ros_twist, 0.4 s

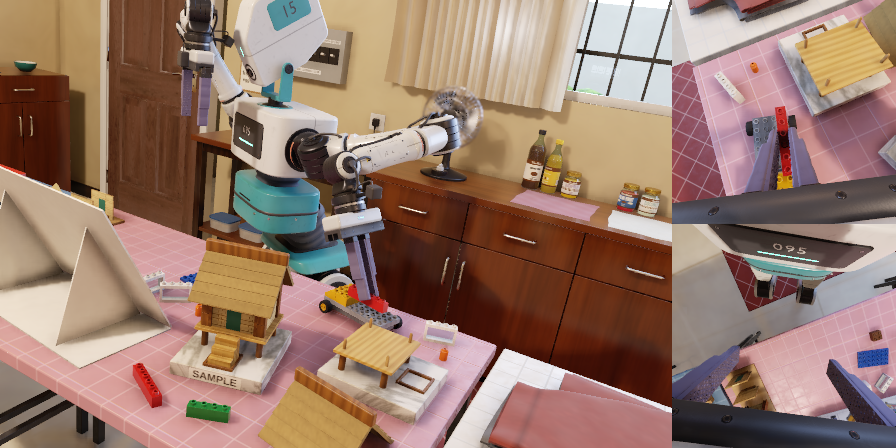R 304 15 1118, 0 0 -100, 0 100 0, 128. L 125 633 883, -12 44 -89, 97 26 0, 14. Base. Camera 778 1490 1371, -52 -80 -31, -86 50 13

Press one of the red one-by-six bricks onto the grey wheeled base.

right_twist: {linear: {x: 0.000, y: 0.000, z: 0.000}, angular: {x: 0.00, y: 0.00, z: 0.00}}
right_gripper: {position: 0.128}
left_twist: {linear: {x: -0.002, y: 0.005, z: -0.009}, angular: {x: 0.00, y: 0.00, z: 0.00}}
left_gripper: {position: 0.000}
cmd_vel: {linear: {x: 0.000, y: 0.000}, angular: {z: 0.000}}
